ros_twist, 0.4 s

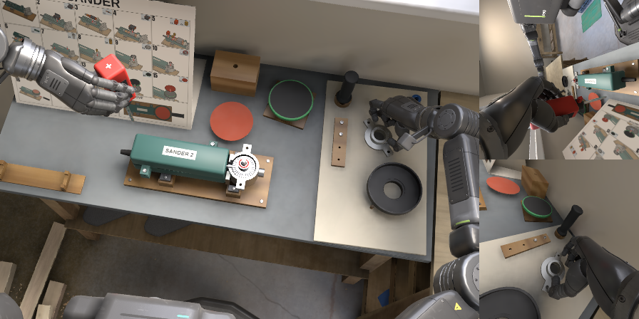R 613 -333 37, -11 14 -98, 80 61 0, 30, tips 15 16 107, 16 78 107, 6 44 74, -10 41 66, -21 39 60. L 496 206 283, 53 -49 -69, 69 72 2, 36, tips 15 -22 124, 21 -72 126, 3 -72 125, -12 -72 121, -27 -88 110. Base. Camera 72 -94 1143, 36 5 -93, 16 -99 0

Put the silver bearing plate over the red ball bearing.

right_twist: {linear: {x: 0.000, y: 0.001, z: -0.002}, angular: {x: 0.00, y: 0.00, z: 0.00}}
right_gripper: {position: 0.030}
right_thumb: {thumb_x: 0.000, thumb_y: 0.000, thumb_z: 0.000}
right_index: {index_x: 0.000, index_y: 0.000, index_z: 0.000}
right_middle: {middle_x: 0.000, middle_y: 0.000, middle_z: 0.000}
right_ring: {ring_x: 0.000, ring_y: 0.000, ring_z: 0.000}
right_little: {little_x: 0.000, little_y: 0.000, little_z: 0.000}
left_twist: {linear: {x: 0.000, y: 0.000, z: 0.000}, angular: {x: 0.00, y: 0.00, z: 0.00}}
left_gripper: {position: 0.021}
left_thumb: {thumb_x: 0.000, thumb_y: 0.000, thumb_z: 0.000}
left_index: {index_x: 0.000, index_y: 0.000, index_z: 0.000}
left_middle: {middle_x: 0.000, middle_y: 0.000, middle_z: 0.000}
left_ring: {ring_x: 0.000, ring_y: 0.000, ring_z: 0.000}
left_little: {little_x: 0.000, little_y: 0.000, little_z: 0.000}
cmd_vel: {linear: {x: 0.000, y: 0.000}, angular: {z: 0.000}}
